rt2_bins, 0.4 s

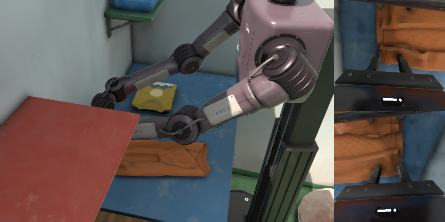R 587 -53 18, 1 0 -100, 100 0 1, 43. L 588 59 16, 1 0 -100, -100 -1 -1, 44. Base. Camera 364 901 987, -1 -77 -64, -100 -1 2

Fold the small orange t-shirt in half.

0 125 128 128 128 128 128 182 125 129 129 128 128 128 182 128 128 128
